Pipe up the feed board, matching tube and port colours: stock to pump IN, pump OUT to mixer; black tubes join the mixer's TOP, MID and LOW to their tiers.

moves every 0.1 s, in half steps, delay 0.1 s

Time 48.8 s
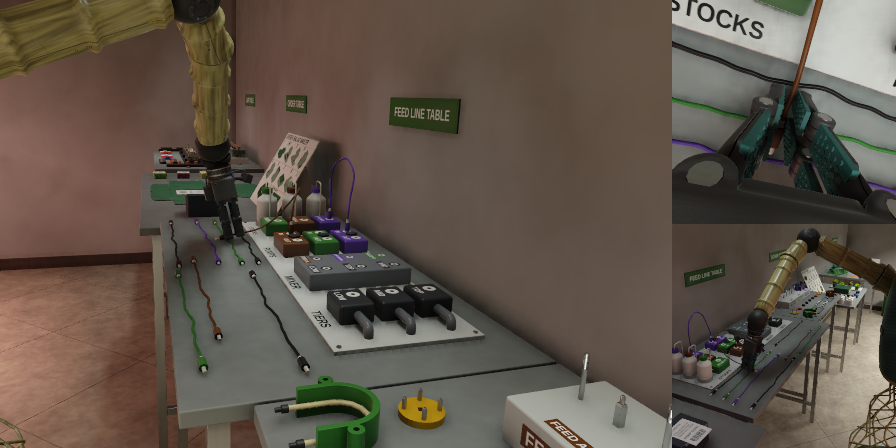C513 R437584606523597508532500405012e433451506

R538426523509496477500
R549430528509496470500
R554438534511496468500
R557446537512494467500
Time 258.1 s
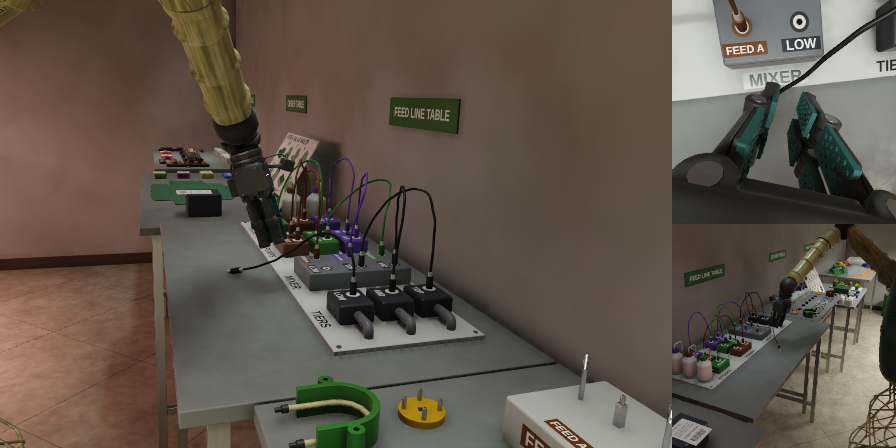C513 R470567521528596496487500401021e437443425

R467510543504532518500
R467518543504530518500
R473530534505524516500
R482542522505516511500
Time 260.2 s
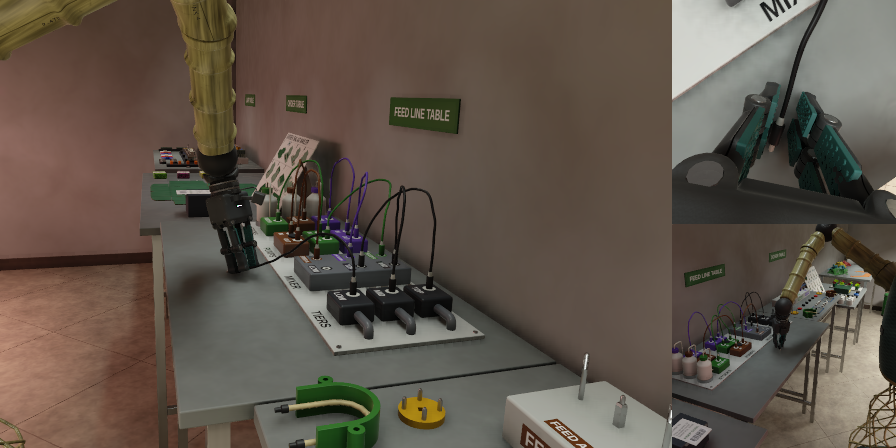C513 R455587534527595483448500415021e442445459

R500502500
R498500499500500500490
hold
R500500500
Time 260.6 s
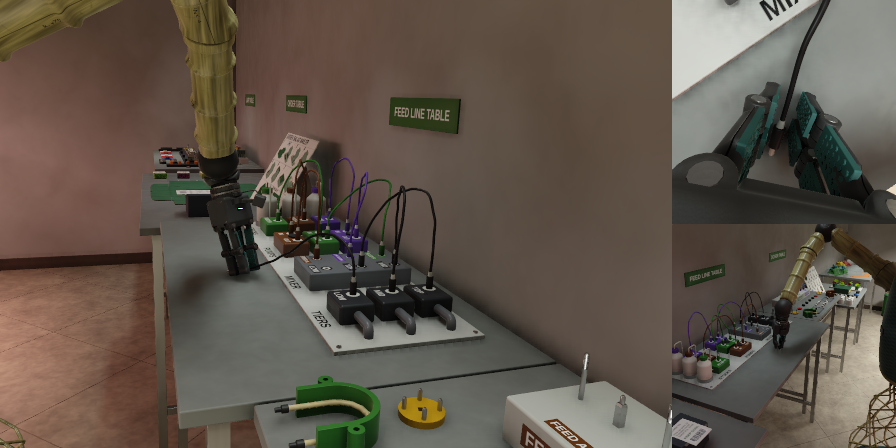C513 R455587534527595483448500415013e442445459

hold
hold
hold
R500488500
R503472500500498497500
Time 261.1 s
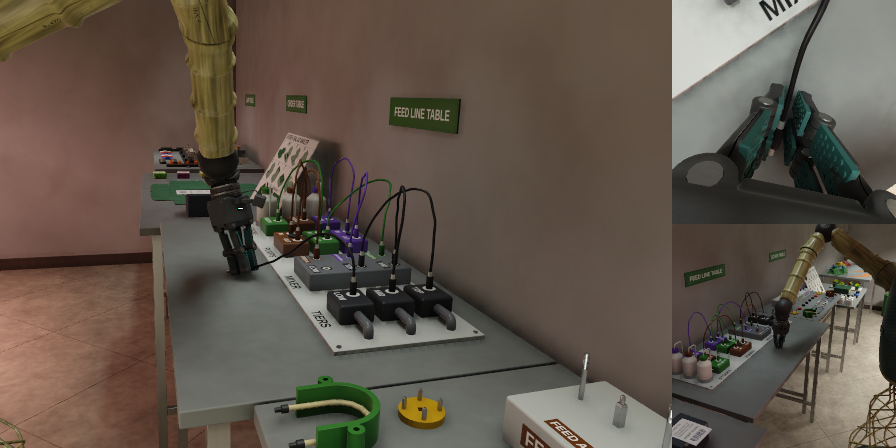C513 R455586533527595483448500415012e442445459

R512454497497490493500
R524444490494482488500
R533452485492476484500
R537464483492472484500
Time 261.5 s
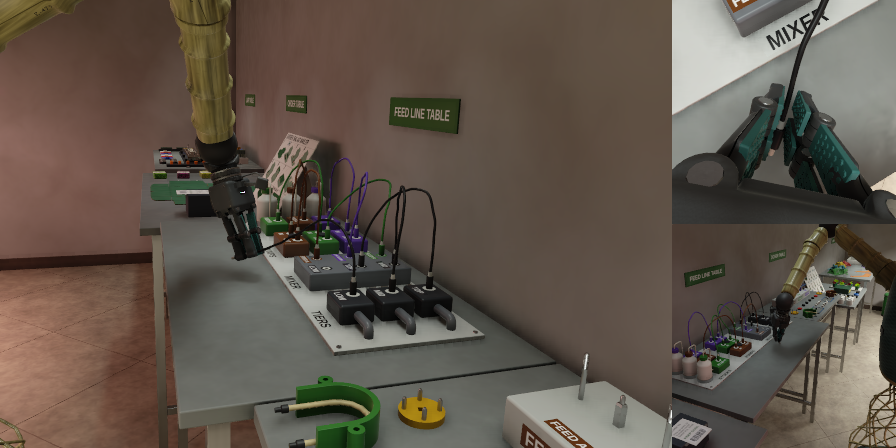C513 R460576531537592484459500409012e438437455

R539470484493472483500
R540470482494472481500
R537470483495470479500e487482473
R537470483495470479500e489484467
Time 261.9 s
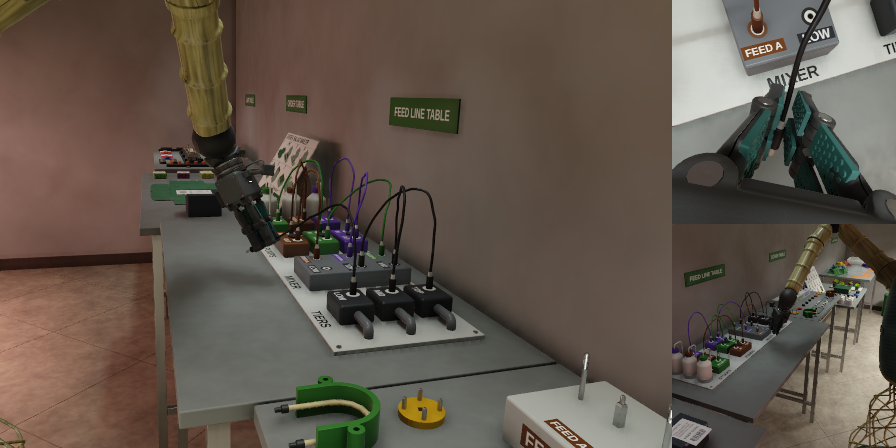C513 R469569527552585490481500402012e434432451

R537472483497472480500
R539472484500472480500
R538474485501472478500
R539476484501470478500
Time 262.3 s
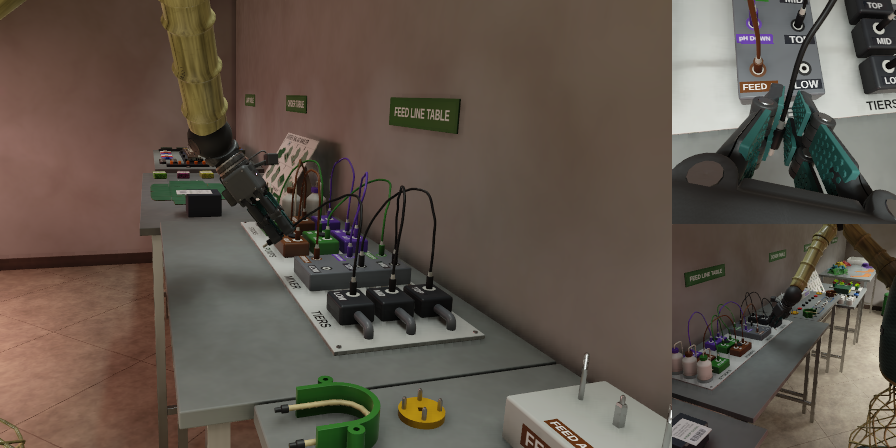C513 R478563524565576502502500400012e432430442

R539480484502470480500
R541482488502472480500
R543484489504472481500
R543488492507470480500e507542419
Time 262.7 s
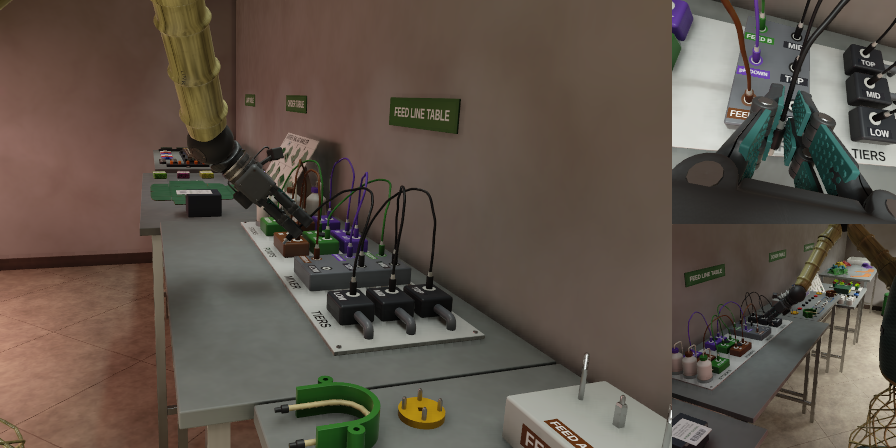C513 R487559521573565519525500403012e432433429

R545494493507470480500e512556415
R549502494507472480500e513564421
R548514498510472480500e516576423
R544526500511474481500e520588428
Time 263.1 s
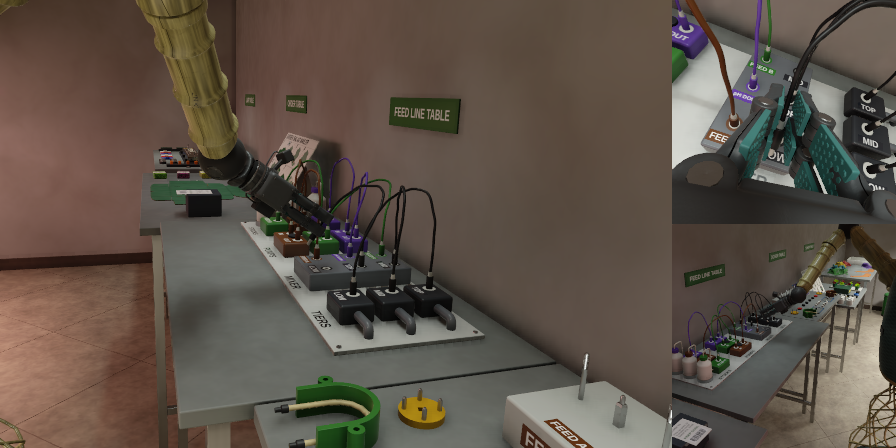C513 R497560520576553538545500411012e435446412

R533534499509482487500e520580448
R518536498506490492500
R509528501505496494500
R500516503
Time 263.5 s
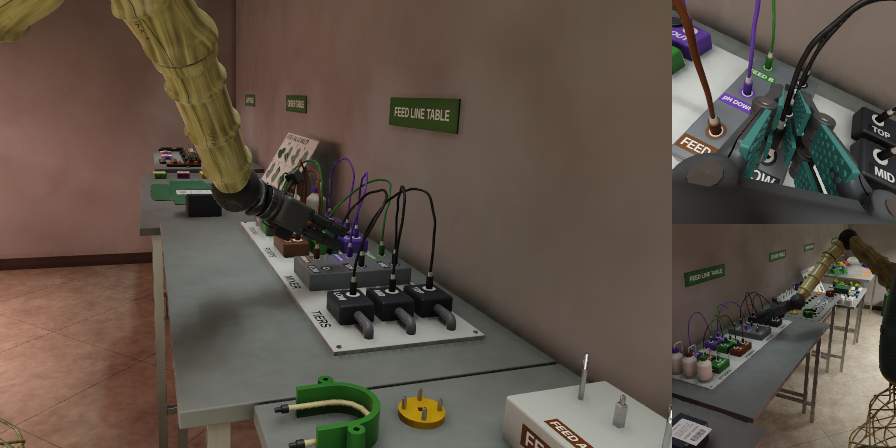C513 R502567519576545548553500415012e439460405

R499506502
hold
hold
hold
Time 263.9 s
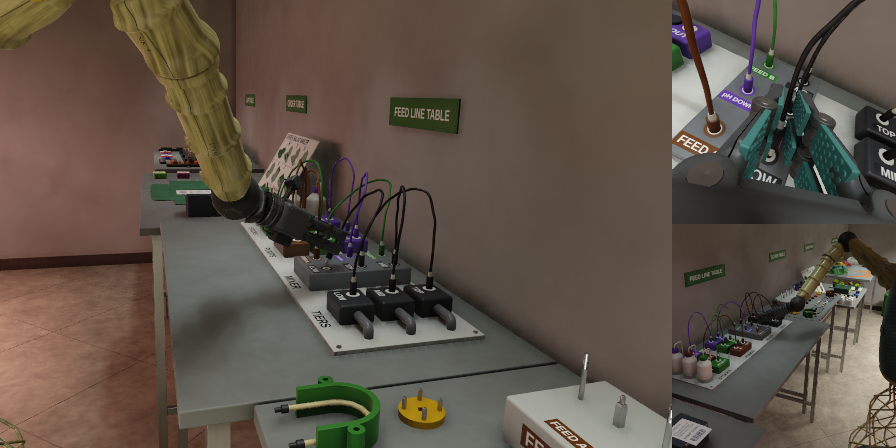C513 R502568519576544548553500415012e439461405

R502504504
R507508507
R504510505
R497510500
R492510497
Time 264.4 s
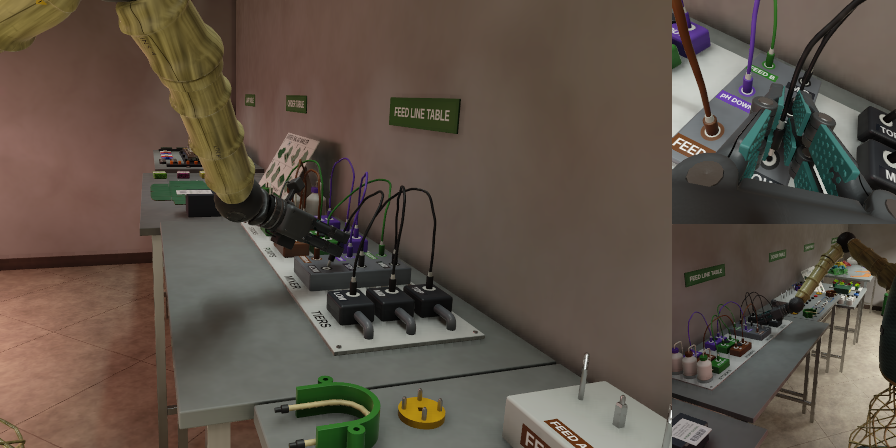C513 R503570520576545548553500415012e440462406

R492508497499500502500
R492504497
R487504493498500503500
R486504492496500505500
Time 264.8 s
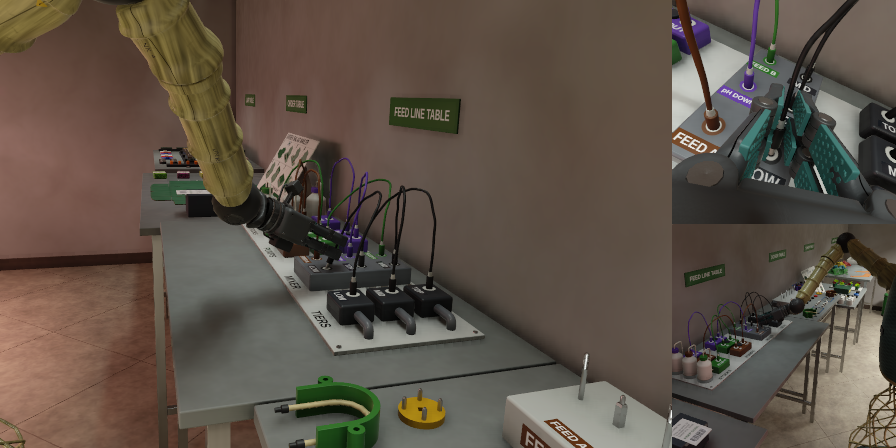C513 R502571519576545547553500415012e440462406

R487504493495500506497
R489506495495500506500
R491504496
R494506495
